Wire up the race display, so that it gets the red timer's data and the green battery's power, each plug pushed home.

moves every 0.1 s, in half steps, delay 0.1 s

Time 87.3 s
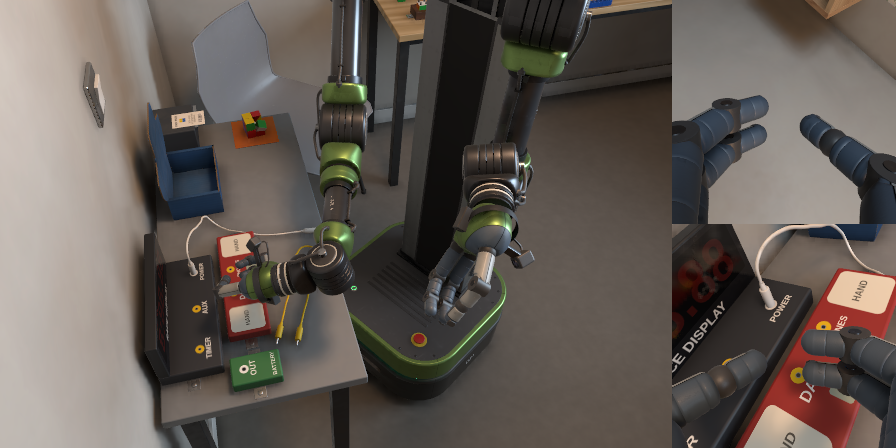C547 R444719423435555553571518568022t500480629i512519631m488519631e499681492 L531652356453549426528429435022t500520645i512481647m488481647e577700462

R566488466432544467500
R566490466434544467500
R566490464436546468500
R568490464437548466500
R570492464439550464500
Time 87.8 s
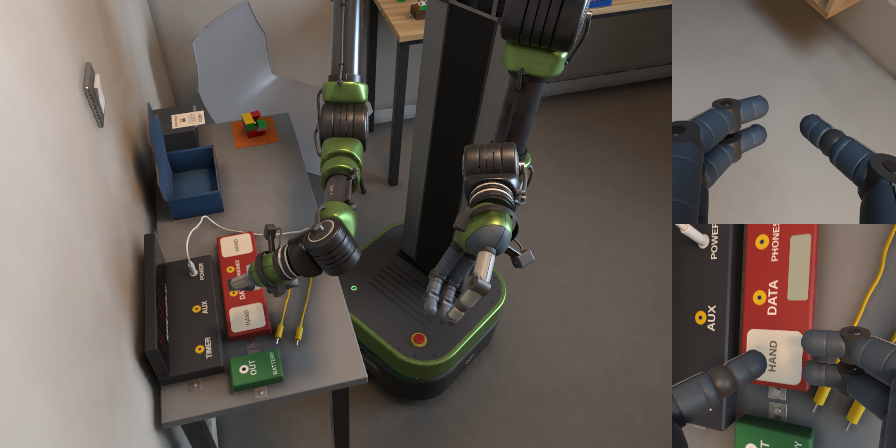C547 R460717414469591528594523526022t500480629i512519631m488519631e499679489 L531652356453549426528429435022t500520645i512481647m488481647e577700462

R570496464441550464500
R568506466447548465500
R550538475462536474500
R530570487476522482500
R513582496491510493500
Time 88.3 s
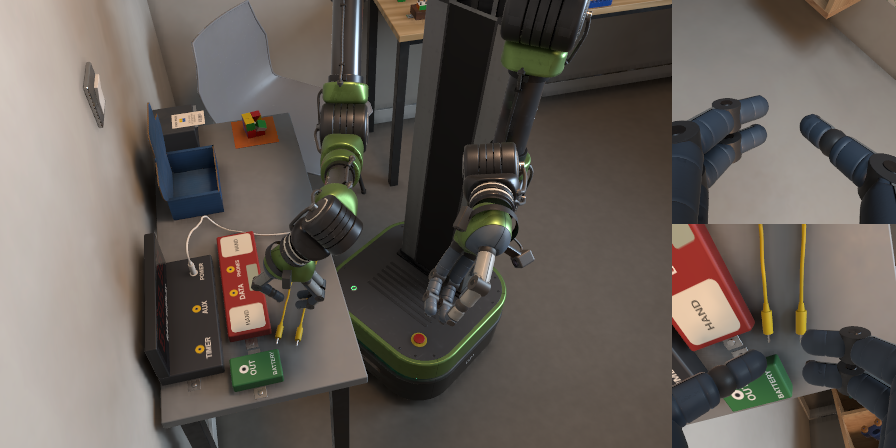C547 R473719406495600498599505490022t500480629i512519631m488519631e499680490 L531652356453549426528429435022t500520645i512481647m488481647e577700462

R504568501
R500538502
R500516502
hold
hold
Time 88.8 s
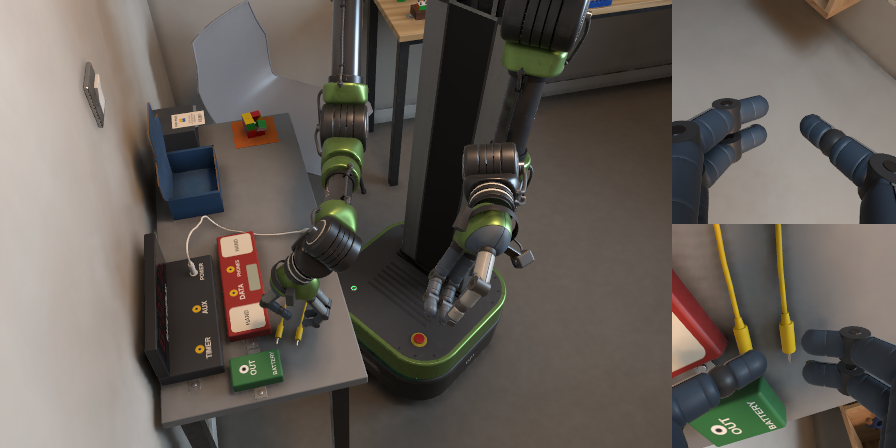C547 R475731405498600495599501486022t500480629i512519631m488519631e499681492 L531652356453549426528429435022t500520645i512481647m488481647e577700462

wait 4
R498496502
hold
hold
hold
R502510500498500498500i500499500m500499500
R502522500t500503499i500497499m500497499
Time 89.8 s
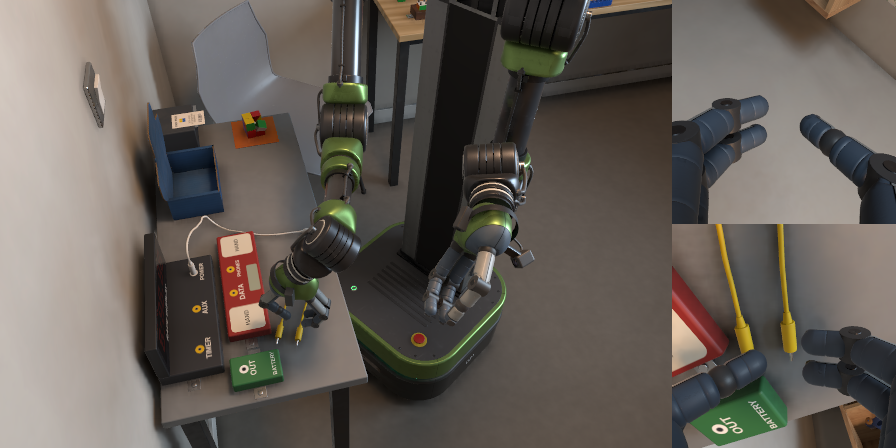C547 R475731405498600495599501486022t500480629i512519631m488519631e499681492 L531652356453549426528429435022t500520645i512481647m488481647e577700462

R504538499498498498500t500501500i500499500m500499500
R503546496t500504498i500497498m500497498
R502544498t500500501i500499500m500500501
R502538498m500500501
R502530500m500501501
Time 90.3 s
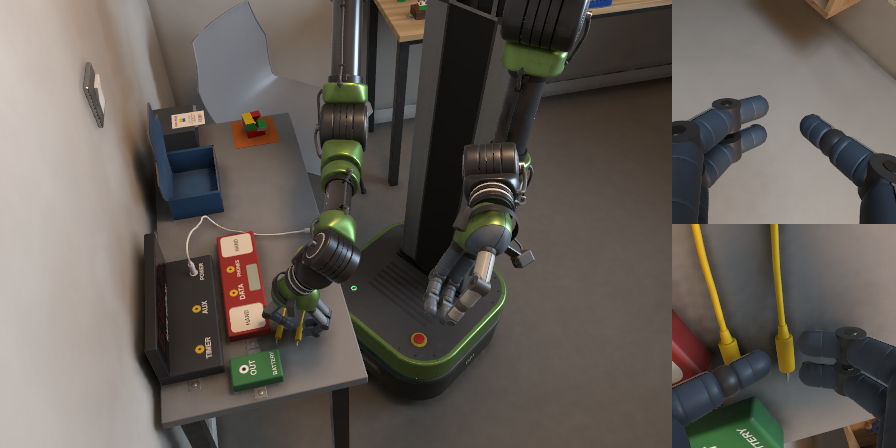C547 R475739404499600494599500487017t500483629i512517630m488517630e499681491 L531652356453549426528429435022t500520645i512481647m488481647e577700462

R500524502
R500516502
hold
Rt500498501
Ri500501501
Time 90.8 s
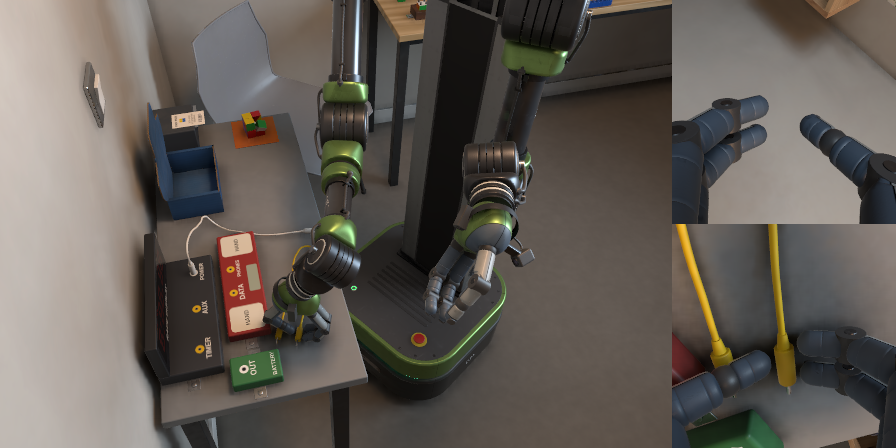C547 R475742404499600494599500487017t500483628i512517630m488517631e499680491 L531652356453549426528429436022t500520645i512481647m488481647e577700462

Rt500498502
Rt500502502i500497501m500495500
Rt500503502i500496501
Rm500495500
Rt500503501i500495500m500494499
R501508504t500503501i500495500 L500498502
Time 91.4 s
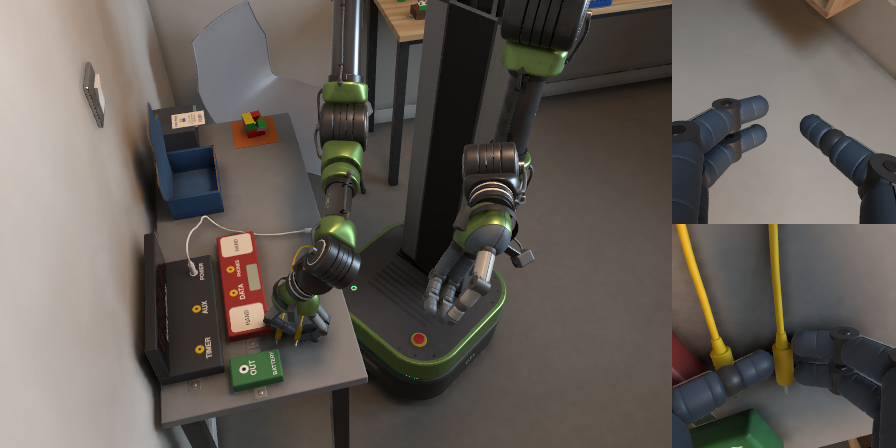C547 R475742403499600494599500487010t500485628i512513630m488513631e499680491 L531652356453549426528429435022t500520645i512481647m488481647e577700462

Rt500498501i500498500m500500499
Rt500502499i500499499m500498498
Rt500506497i500496498m500495497
Rt500510495i500494497m500492496
hold
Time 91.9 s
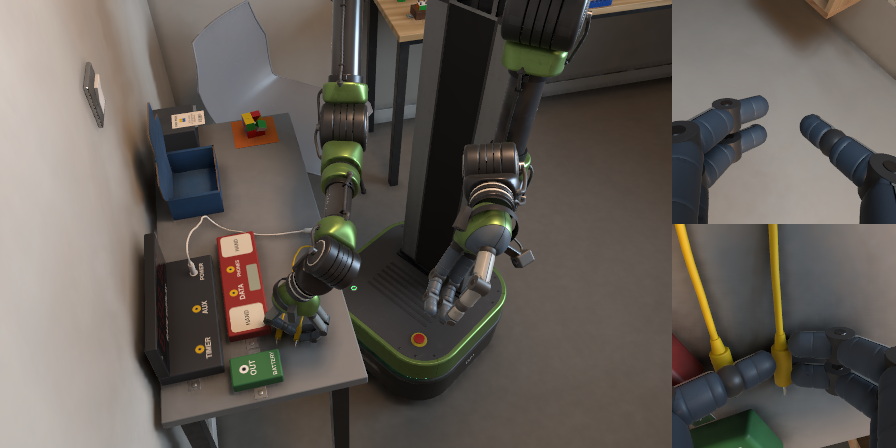C547 R475742403499600494599500487007t500487627i512511629m488510630e499680491 L531652356453549426528429435022t500520645i512481647m488481647e577700462

hold
R501496504
R501482506
R501454504
R499424504i500492496
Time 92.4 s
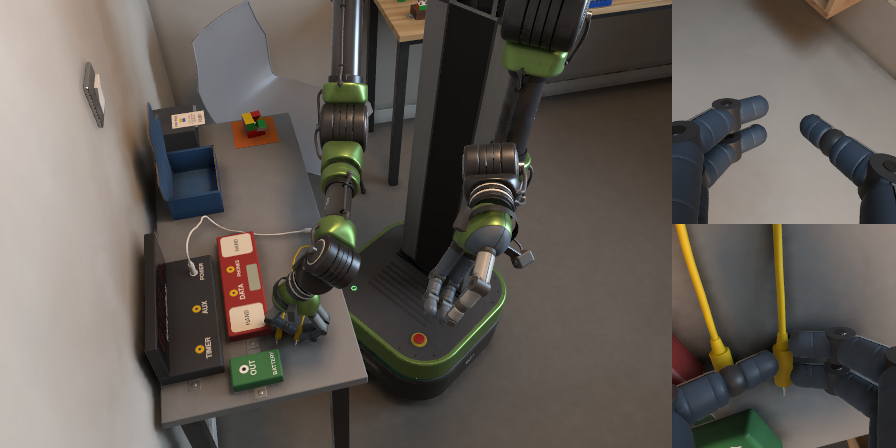C547 R475741404499600494599500487006t500488627i512511630m488510630e499681491 L531652356453549426528429435022t500520645i512481647m488481647e577700462

R500398502t500504498i500495497m500495498
R497388504500498500500
R489396508507490507500t500505498
R477416517516480517500t500507497i500494497m500494497
R466450525528466527500t500508496i500493497m500493497
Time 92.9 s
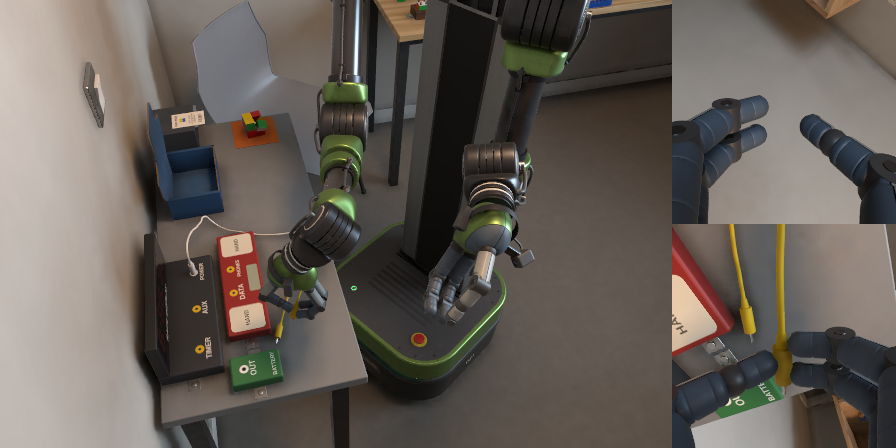C547 R474721404498600495599502490006t500487628i512511630m488510630e499680491 L531652356453549426528429435022t500520645i512481647m488481647e577700462

R455478529537458534500t500507497i500494497m500494497
R450496533544452539500t500505498i500495498m500495498
R448504534548452542500t500506497i500494497m500494497
R450504533550452540500t500507496
R452506533550454540500t500508495i500492496m500493496
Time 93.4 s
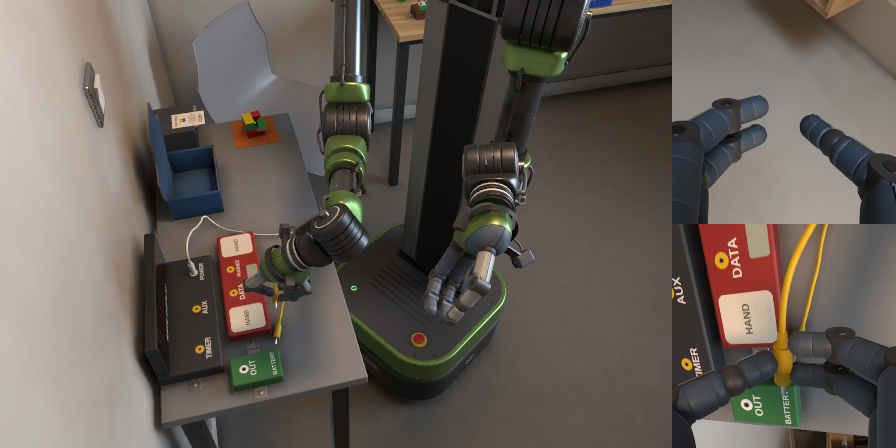C547 R464717411470594519594525525006t500488628i512511630m488510630e500680490 L531652356453549426528429435022t500520645i512481647m488481647e577700462

R453506531553456539500
R454506533552458541500t500509495m500492496
R454506533554460541500
R454508533554460541500
R455508531557462539500
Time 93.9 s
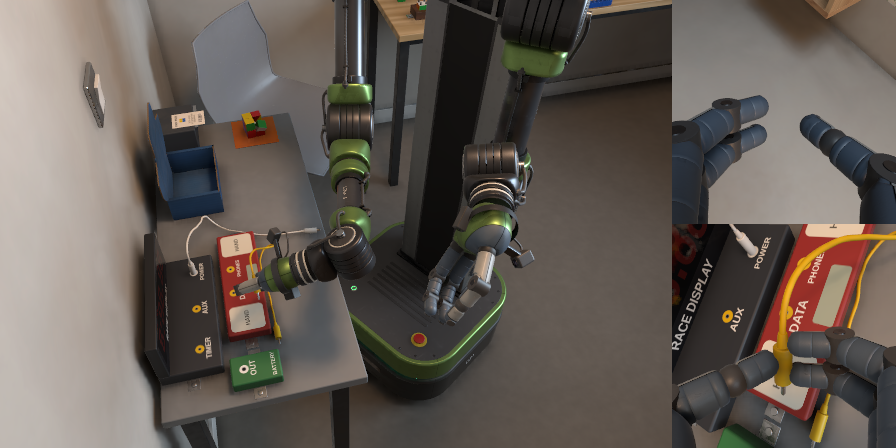C547 R453718418437569537571531563005t500488628i512511630m488510630e502683494 L531652356453549426528429435022t500520645i512481647m488481647e577700462

R455508531557462539500t500507496m500493497
R457508532559464540500t500508495m500492496
R456510534559464540500
R459516532557468539500t500507496i500493496m500494496
R463524529553472537500t500506497m500495497
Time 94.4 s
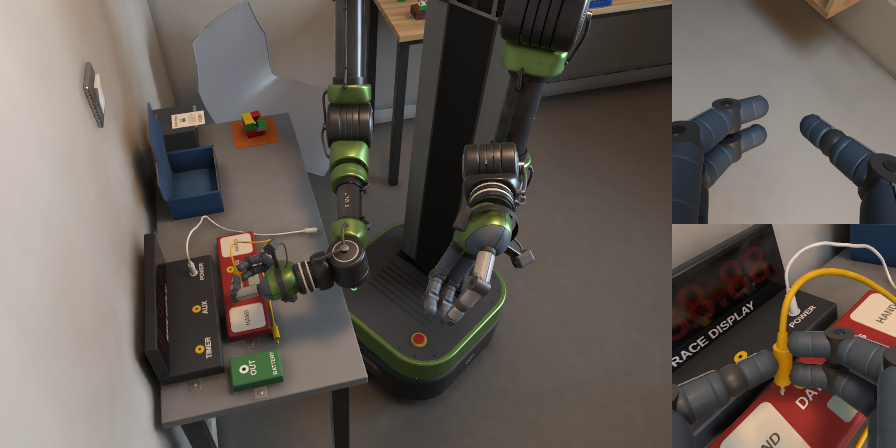C547 R443719424412530537543514589005t500488628i512511630m488510630e502688503 L531652356453549426528429435022t500520645i512481647m488481647e577700462

R477530519544480527500t500505498i500494497
R488534510532488515500
R497524504517494507500
R500514502
hold
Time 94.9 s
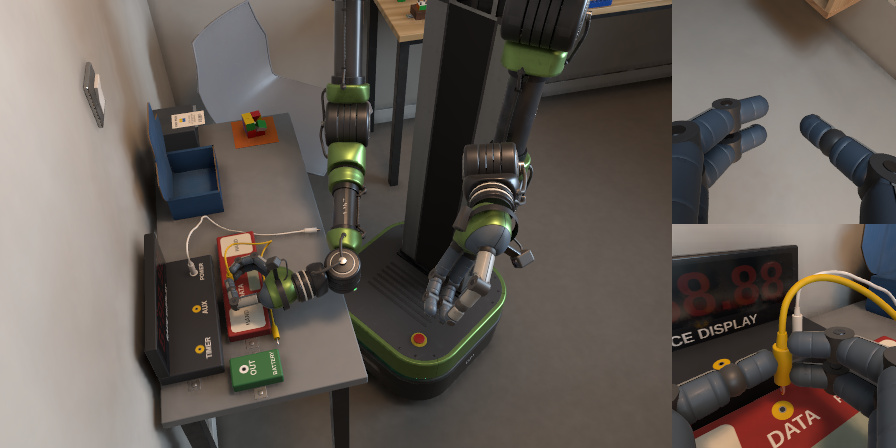C547 R439724426405507531531495595006t500487628i512511630m488510630e501691507 L531652356453549426528429435022t500520645i512481647m488481647e577700462

hold
hold
hold
R500510500504500501500
R500520498508500499500
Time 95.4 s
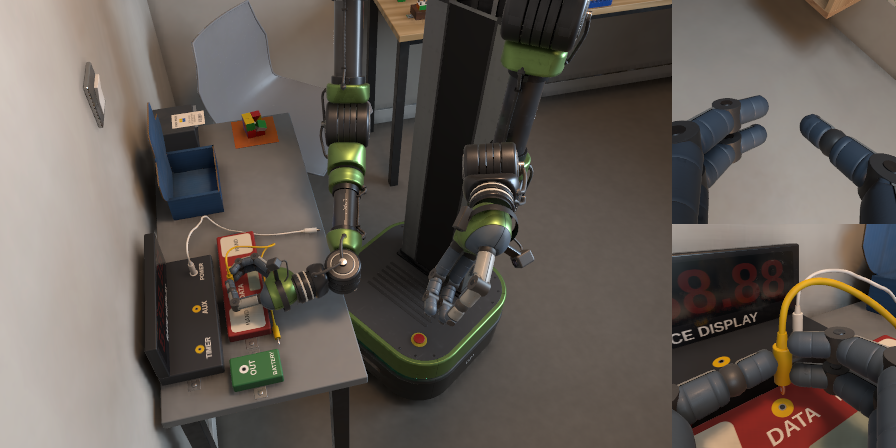C547 R439725426405507531531495595006t500487628i512511630m488510630e501691507 L531652356453549426528429435022t500520645i512481647m488481647e577700462

R500522498
R500518500
R500512502
R499510504
hold
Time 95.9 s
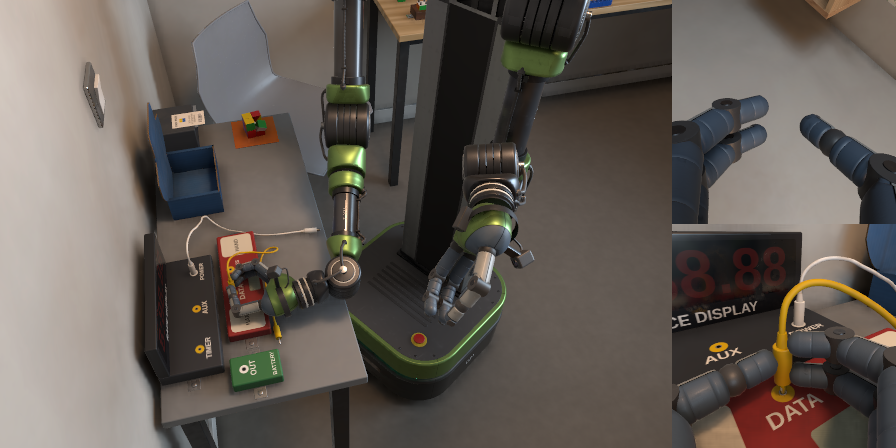C547 R439729426405506531531492595006t500487628i512511630m488510630e501689504 L531652356453549426528429435022t500520645i512481647m488481647e577700462

hold
Rt500507496
Rt500508495i500493496m500494497
Rt500509494i500492495m500493496
Rm500493497
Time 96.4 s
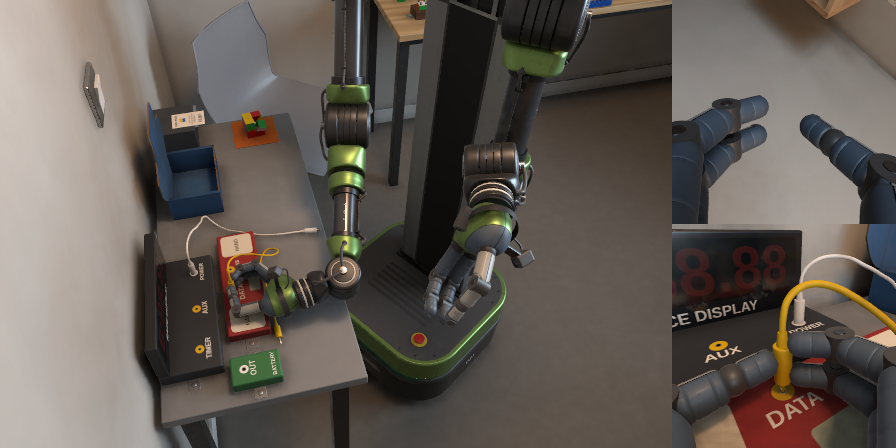C547 R439729426405506531531492595006t500488628i512511630m488510630e501689504 L531652356453549426528429435022t500520645i512481647m488481647e577700462

hold
R500504502t500512492i500489494m500490495
R500510502t500513491i500488493m500489494
R499516504
R499520504498500498500
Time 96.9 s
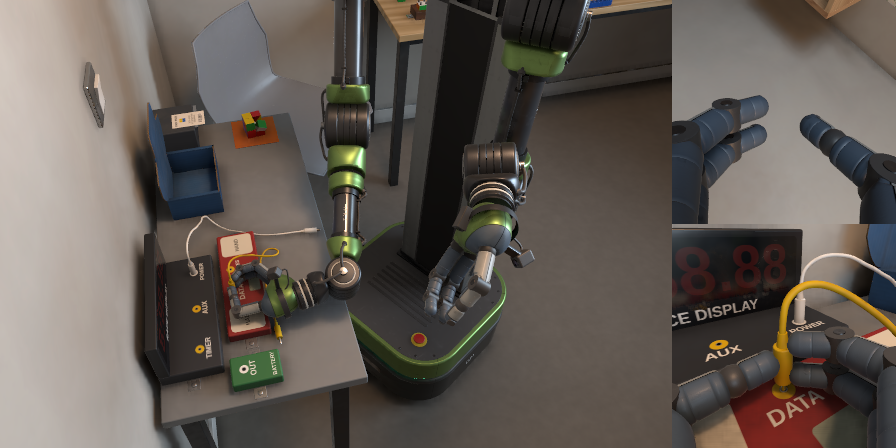C547 R439730426405506531531492595005t500489627i512511630m488510630e501689503 L531652356453549426528429435022t500520645i512481647m488481647e577700462

R499522504
R501526506
R501530506501500496500
R499534508i500488494m500488492
R497528508
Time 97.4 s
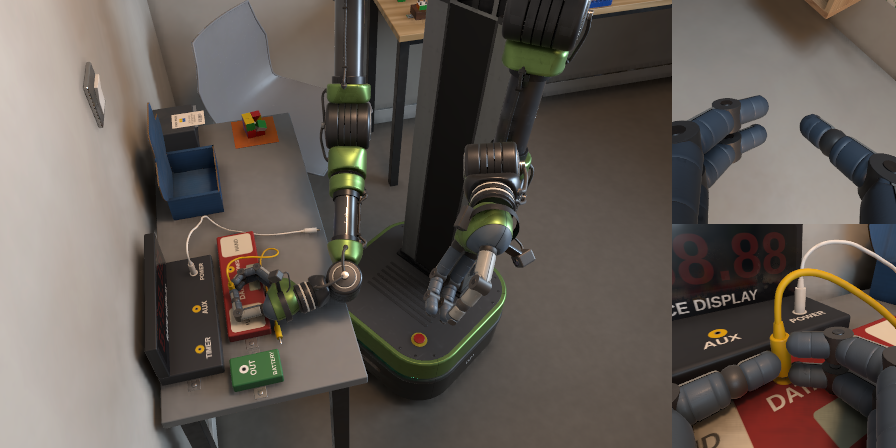C547 R439732425405507531531493595003t500490626i512510630m488510631e501688501 L532652356453549426528429435022t500520645i512481647m488481647e577700462

hold
R497520508
R497508508502500500500
R497500508
R497498508
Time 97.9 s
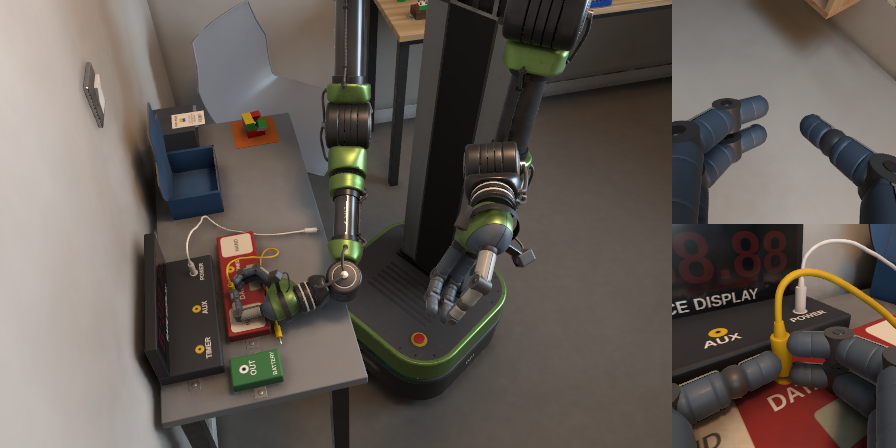C547 R439732425405507531531492595003t500490626i512510630m488510631e501688501 L532652356453549426528429435022t500520645i512481647m488481647e577700462

R497496506500502502500
R497496506
hold
hold
hold
hold
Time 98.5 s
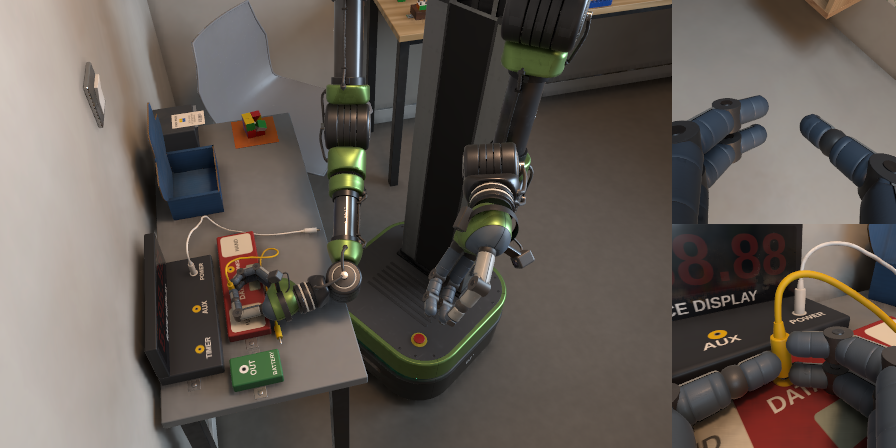C547 R439732425405506532531492595003t500490626i512510630m488510630e501688502 L531652356453549426528429435022t500520645i512481647m488481647e577700462

hold
Rt500507497i500494497m500493497
Rt500501500i500499500m500499500
Rt500499500i500501500m500501500
Rt500497500i500503500m500503500
Rt500496500i500504500m500504500
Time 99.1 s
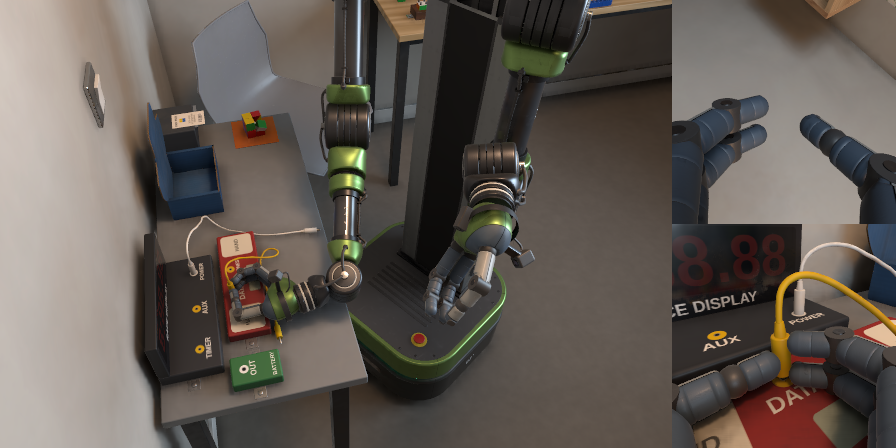C547 R439732426405506532531492595005t500489626i512511631m488510631e501688502 L531652356453549426528429435022t500520645i512481647m488481647e577700462

Rt500494501i500507500m500508500
Rt500492502
Rt500493503m500506500
Rt500498502
Rm500501500
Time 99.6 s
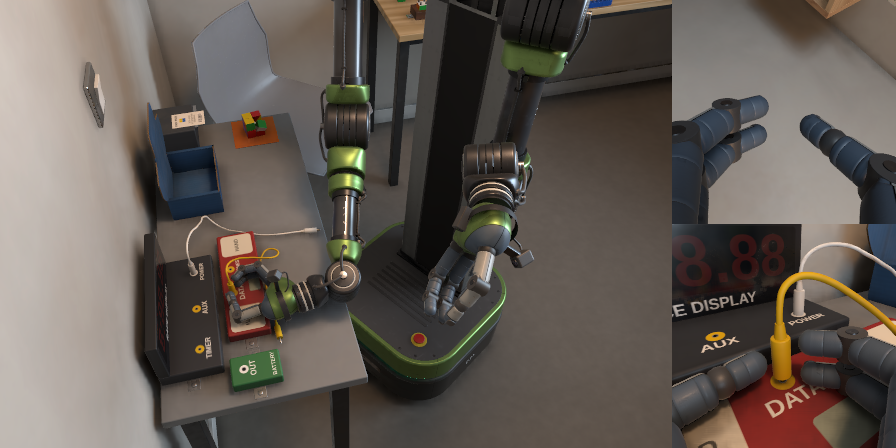C547 R439732426405506532531492595022t500480629i512518630m488519630e501688502 L531652356453549426528429435022t500520645i512481647m488481647e577700462

Rm500499500
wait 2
R497490504496500499500
R493480503494500499500
R491474505490500498500
R491472505490500498500
hold
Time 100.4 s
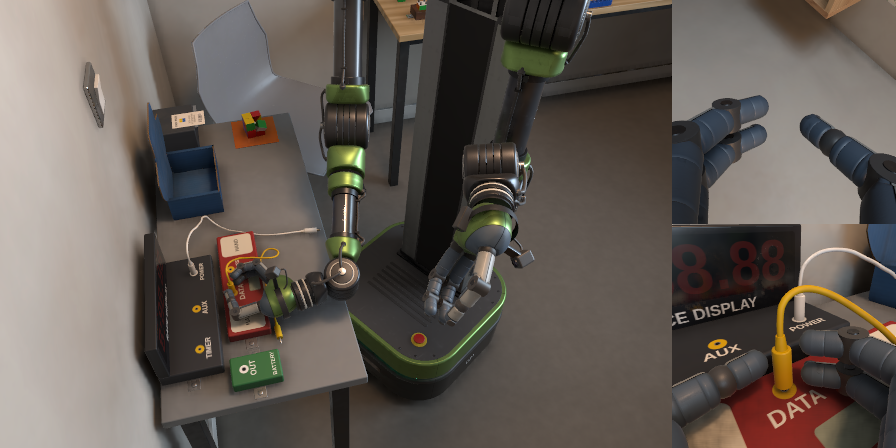C547 R438730426405507532531494595020t500481629i512518631m488518630e501689504 L531652356453549426528429435022t500520645i512481647m488481647e577700462

R497488504
hold
hold
hold
Rt500504500i500495500m500495500
hold
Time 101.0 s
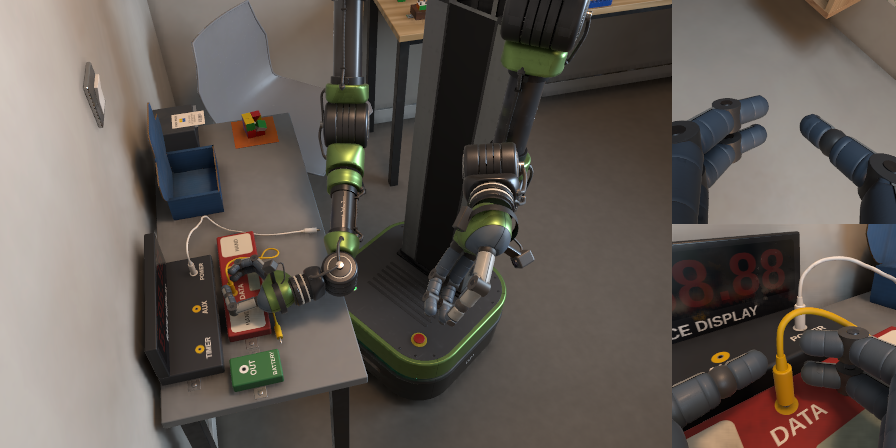C547 R438727426405509531531497595020t500481629i512518631m488518630e501690506 L531652356453549426528429435022t500520645i512481647m488481647e577700462

Rt500504500i500495500m500495500
Rt500504501i500495500m500495500
Rt500504500i500495500m500495500
Rt500502500i500495500m500495500
Rt500499500i500495500m500500499
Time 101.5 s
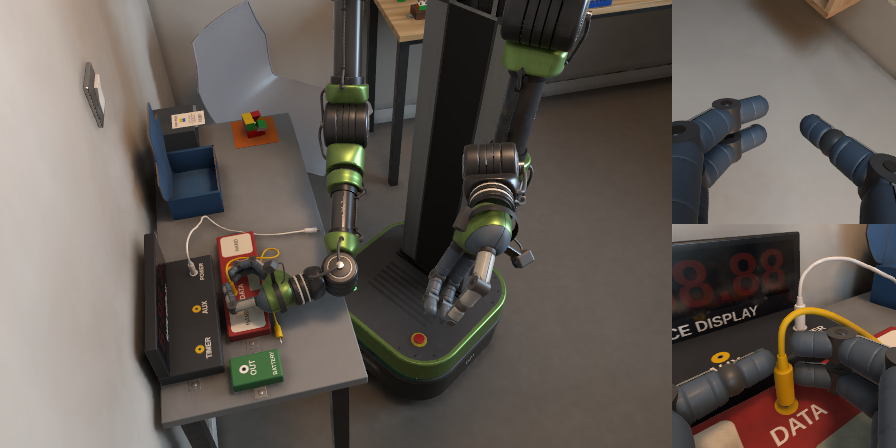C547 R438727426405509531531497595008t500486630i512511631m488512631e501690506 L531652356453549426528429435022t500520645i512481647m488481647e577700462

Ri500495500m500501499
Ri500495500
Ri500495500
Ri500494499
Rt500503498i500498498m500498499
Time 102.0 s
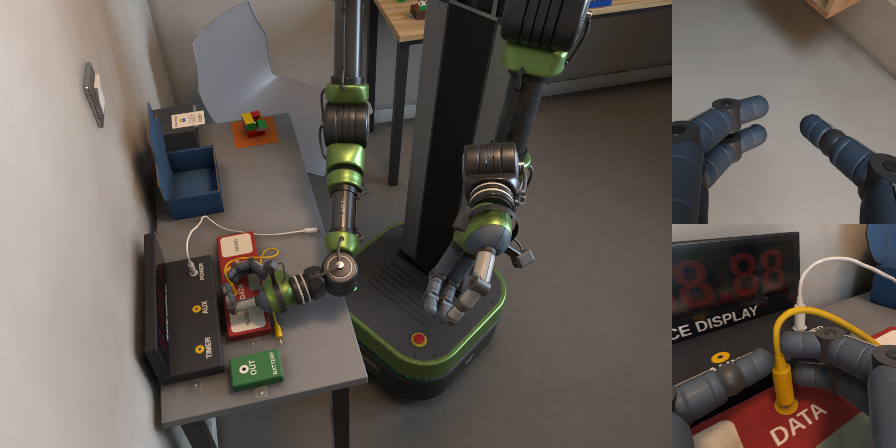C547 R438727426405509531531497595007t500485630i512505631m488512630e501690506 L531652356453549426528429435022t500520645i512481647m488481647e577700462

Rt500509495i500495496m500494497
Rt500514491i500492494m500491495
Rt500515490i500490493m500490495
Ri500490494
hold
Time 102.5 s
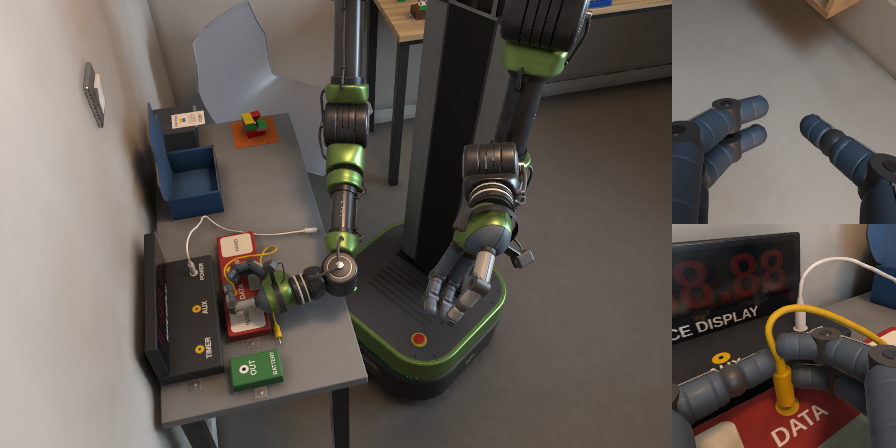C547 R437727426406509532531497595001t500488628i512503629m488510629e500690506 L531652356453549426528429435022t500520645i512481647m488481647e577700462

Rt500512492
hold
hold
hold
R504502503499500508500
R506502503500500514500
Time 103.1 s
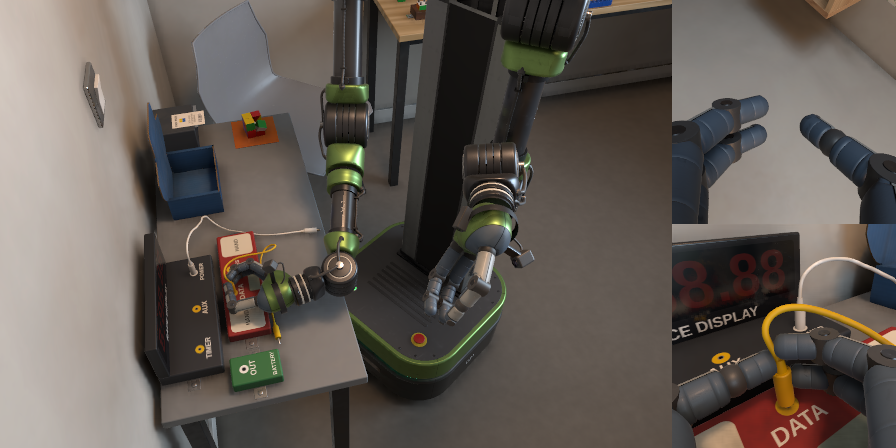C547 R437727426406509532531497595001t500488628i512502628m488509629e500690506 L531652356453549426528429435022t500520645i512481647m488481647e577700462

R506502503500500514500
R504502503
hold
hold
hold
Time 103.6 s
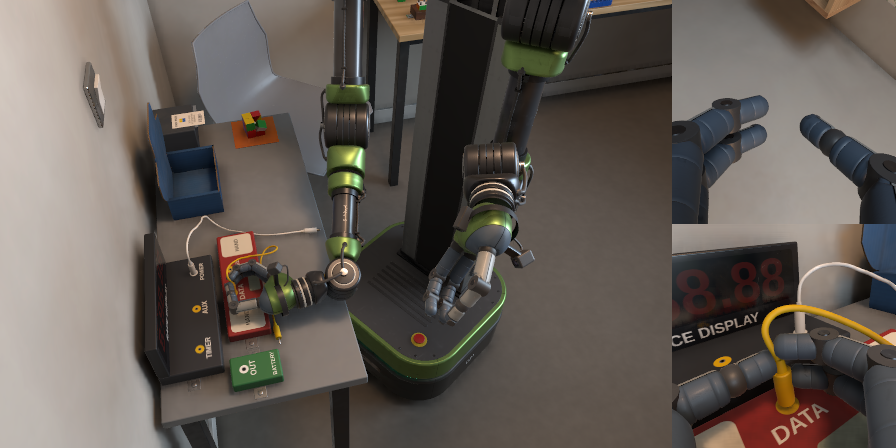C547 R438727426405502532532500595001t500488628i512502628m488509629e501689503 L531652356453549426528429435022t500520645i512481647m488481647e577700462

hold
R501508504
R501514504
R503520505
R503528507500500498500
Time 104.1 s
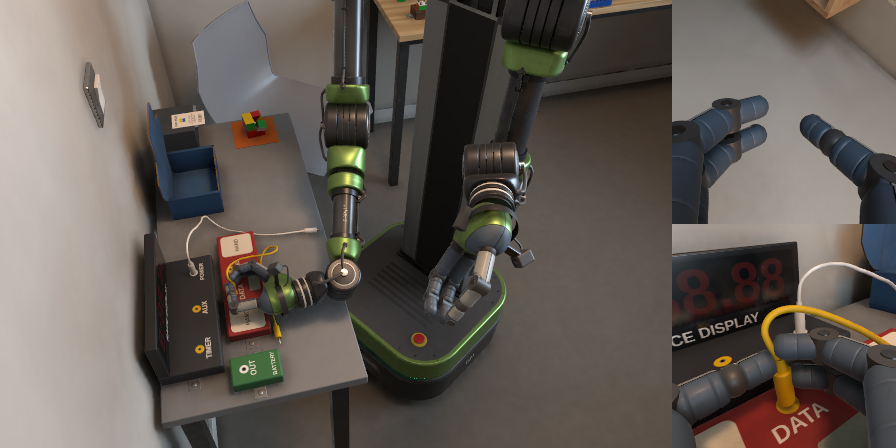C547 R438727426405502532532500595001t500488628i512502628m488510629e501688503 L531652356453549426528429435022t500520645i512481647m488481647e577700462

R501532506
R501538508501500496500t500513492
R503544509
R502548510
R502548510
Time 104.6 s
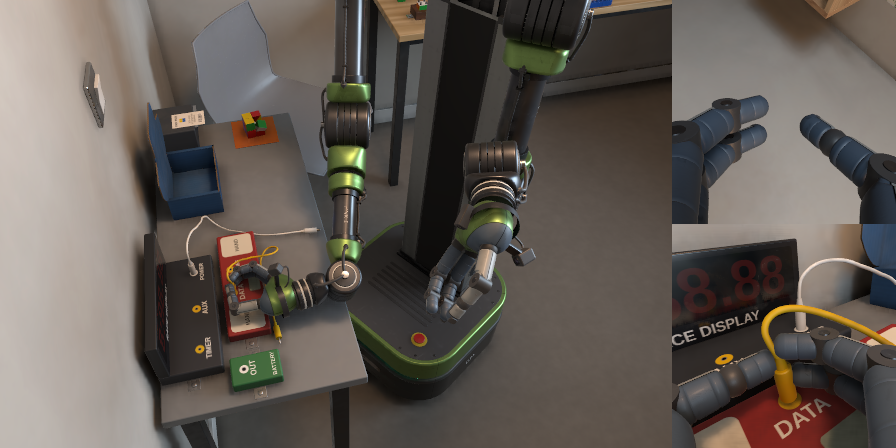C547 R439728426405503532532502595002t500488628i512502629m488510630e500687501 L532651356453548426528429436022t500520645i512481647m488481647e577700462

R500544510
R499512506506500503500
R501490504505498505500
R501486504
R502484502
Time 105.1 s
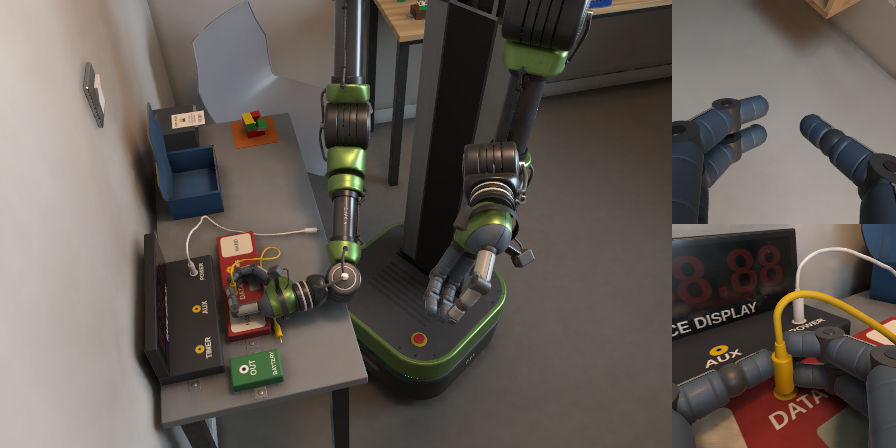C547 R438730426405503532532500595004t500487629i512506631m488510630e501688501 L531652356453549426528429435022t500520645i512481647m488481647e577700462

hold
Rt500510494i500490494m500492497
Rt500511493m500492496
Rt500512492i500488492m500491495
Rt500511494i500489493m500491496
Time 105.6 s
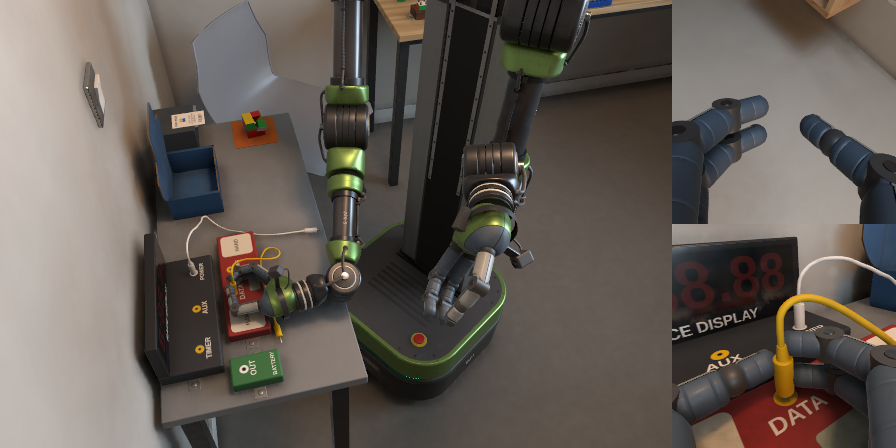C547 R438728426405501531531500595003t500488628i512505632m488510630e501688502 L531652356453549426528429435022t500520645i512481647m488481647e577700462

Rt500510494i500490493m500490495
Rt500508496i500493495m500489494
Rt500506498i500493496m500495498
Rt500507497i500492496m500495498
hold
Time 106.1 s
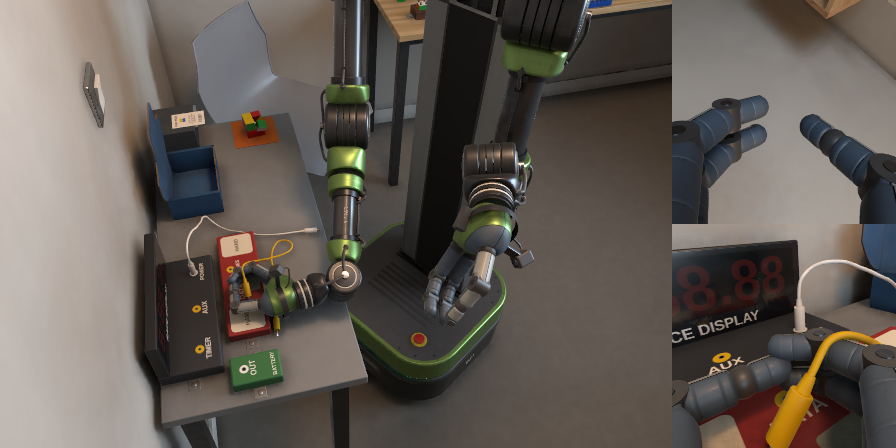C547 R438728426405501531531500595000t500496624i512499628m488503626e501688502 L531652356453549426528429435022t500520645i512481647m488481647e577700462

Rt500507496i500491495m500494498
Ri500490495
Rt500507496
Rt500508496m500494497
Ri500491494
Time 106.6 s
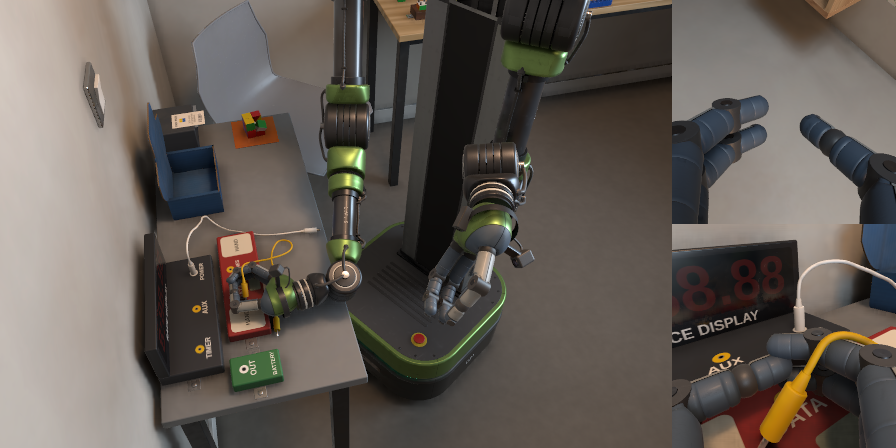C547 R439728426405501531531500595000t500496625i512498629m488502628e501688502 L531652356453549426528429435022t500520645i512481647m488481647e577700462

R500496502
R502486502498502498500t500509495m500494496
R502480502496502497500
hold
Rm500493496
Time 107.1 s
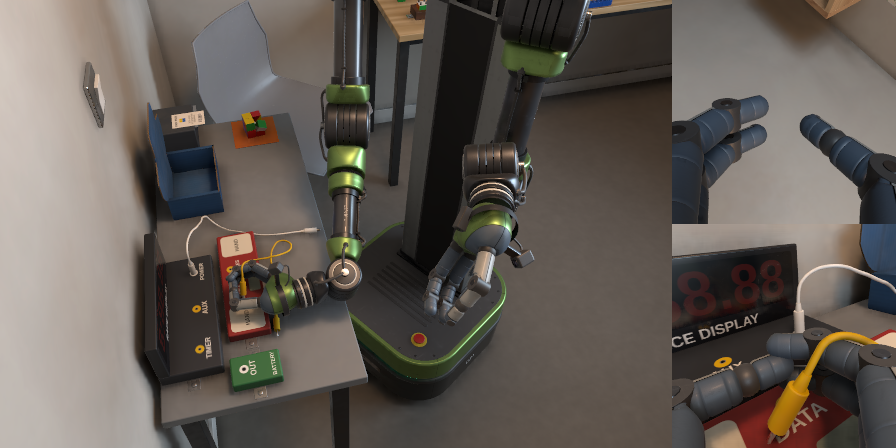C547 R439726426405502532532500595000t500497625i512499629m488502628e501689503 L531652356453549426528429435022t500520645i512481647m488481647e577700462

hold
hold
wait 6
R508498501491504493500
R514498500482510485500
R526498500468516473500
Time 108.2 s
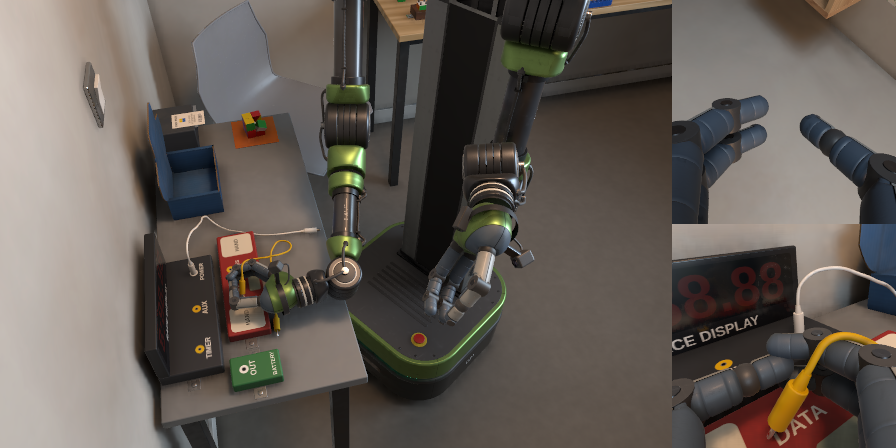C547 R439726426406503533533501595000t500497626i512499630m488502628e501689504 L531652356453549426528429435022t500520645i512481647m488481647e577700462

R536498500457522465500
R543498499450526458500
R545498499448528455500
R545500499449528453500
R547500499449528452500
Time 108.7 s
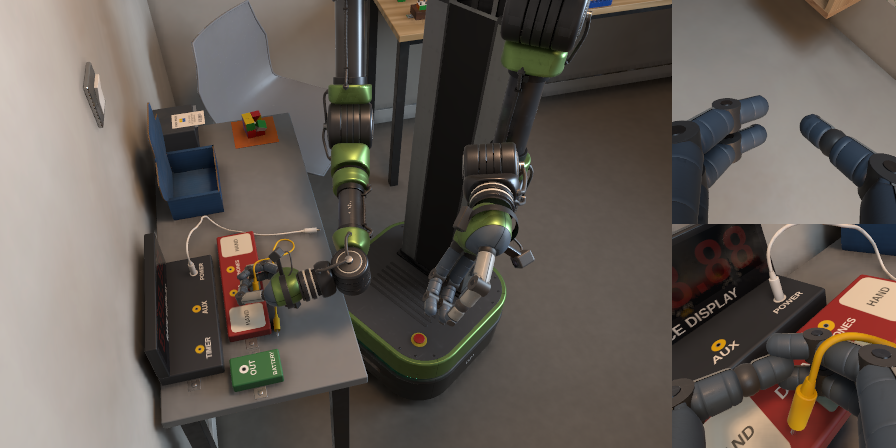C547 R447727426418541540551520584000t500497626i512499630m488502628e503688502 L531652356453549426528429435022t500520645i512481647m488481647e577700462

R547500499449528452500
R546500501449528452500
R544500503451528452500
R546500503451528450500
R546500503451526450500
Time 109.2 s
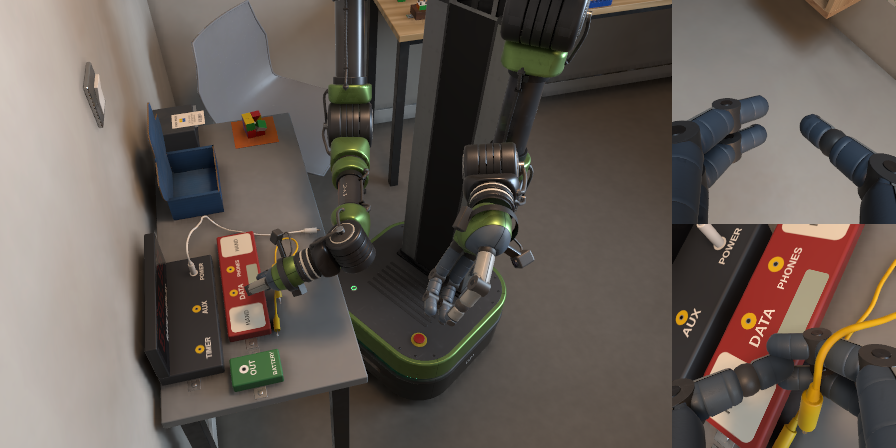C547 R457728425444576533572525564000t500497626i512499630m488502628e502690505 L531652356453549426528429435022t500520645i512481647m488481647e577700462

R546502503451526448500
R546502501454524446500
R546506503456524447500
R542514503461520451500
R538528504468516459500
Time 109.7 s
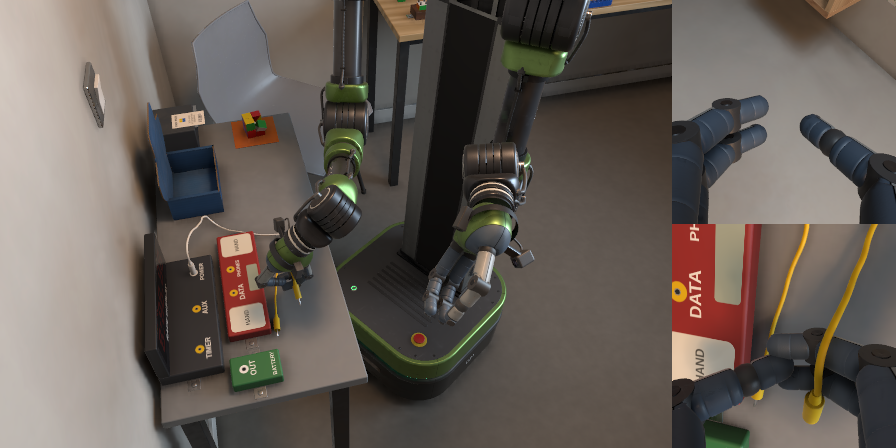C547 R468729424483598509590512542000t500497626i512499630m488502628e500693512 L531652356453549426528429435022t500520645i512481647m488481647e577700462

R524540504480510473500
R514550502
R504552503497502495500
R500546500
R500530502
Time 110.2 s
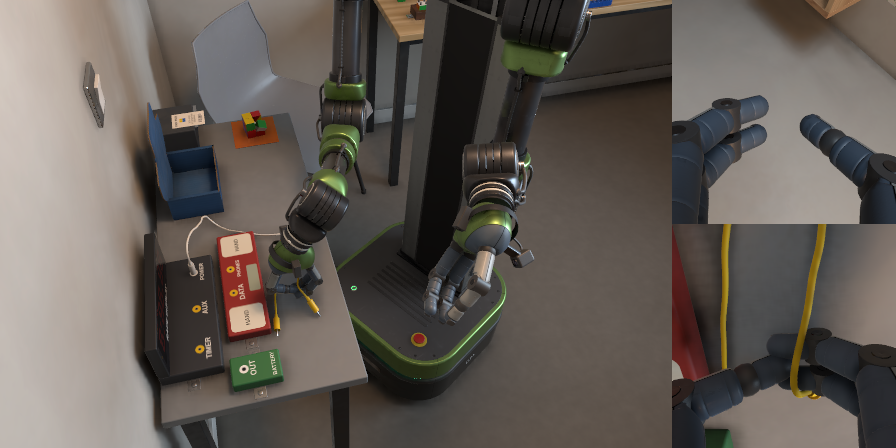C547 R473738424502600495594500534000t500497626i512499630m488502628e499695518 L531652356453549426528429435022t500520645i512481647m488481647e577700462

hold
Rt500505497i500493496m500496498
Rt500502500i500496498m500499500
hold
Ri500496497m500498499
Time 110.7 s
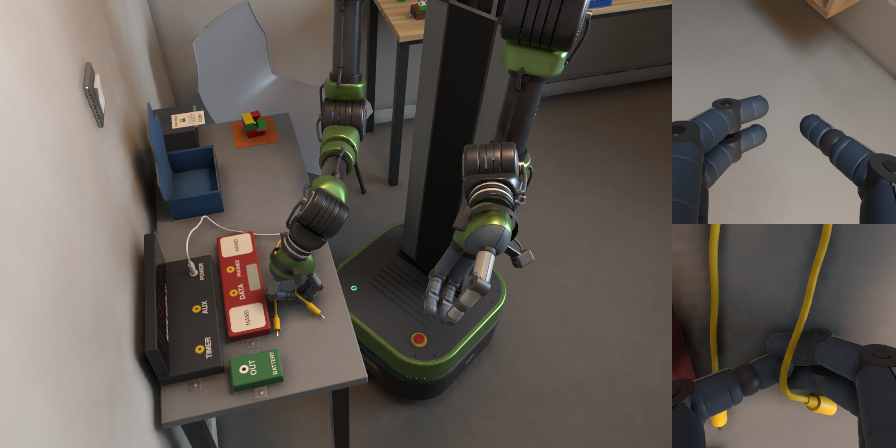C547 R473742424502600494594500534000t500497626i512499630m488502629e499695519 L531652356453549426528429435022t500520645i512481647m488481647e577700462

hold
hold
Rt500501499i500498497m500500499
Rt500493501i500508499m500507500
Rt500486502i500517500m500514501
Rt500485503i500517500m500515501
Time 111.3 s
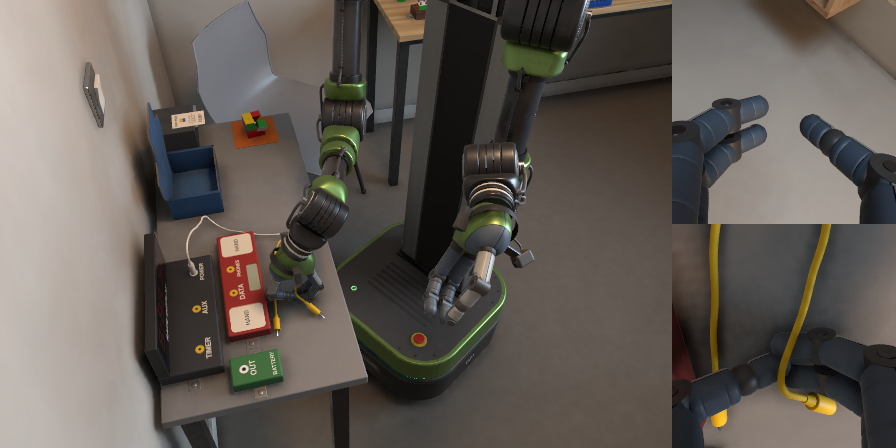C547 R473742424502600494594500534000t500494627i512503630m488506629e499695519 L531652356453549426528429435022t500520645i512481647m488481647e577700462

Rt500489502i500513501
hold
hold
hold
hold
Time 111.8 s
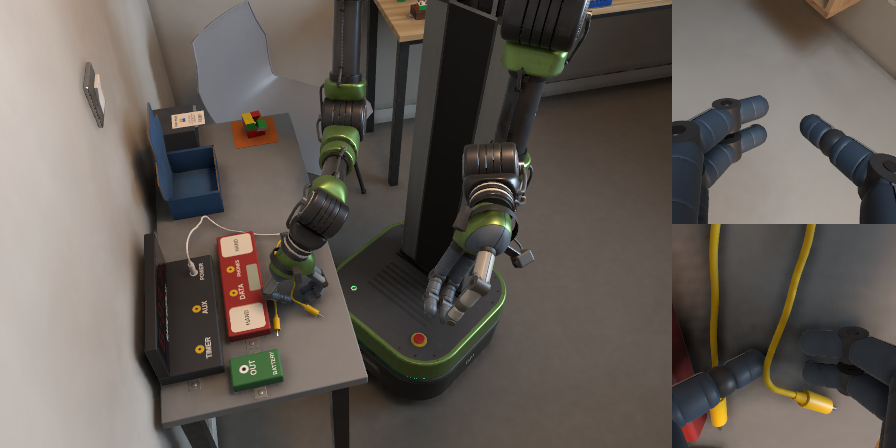C547 R473742424502600494594500534022t500480630i512518631m488519630e499695519 L531652356453549426528429435022t500520645i512481647m488481647e577700462

R490496498
R481488495
R481468495
R489448494500494500500
R505448491498474500500
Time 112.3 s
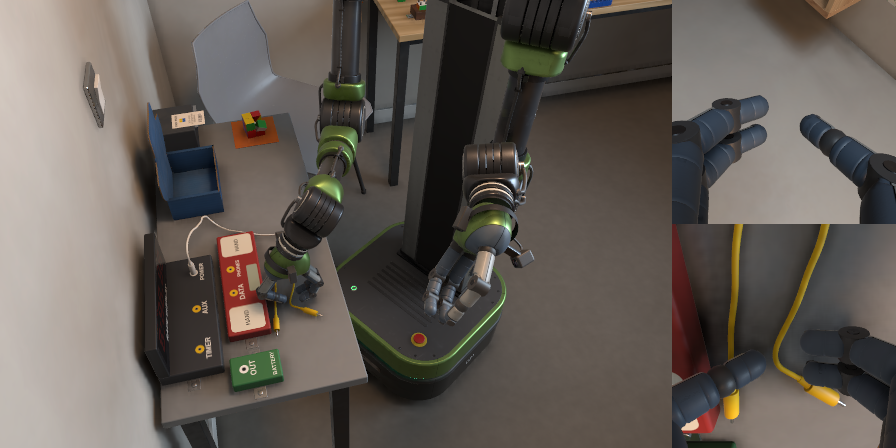C547 R471739423502600494594500534022t500480630i512519631m488519631e499695518 L531652356453549426528429435022t500520645i512481647m488481647e577700462

R518460487500452500500
R529478484500434500500
R533486481500424500500
R536490479498422500500
R534492479498424500500
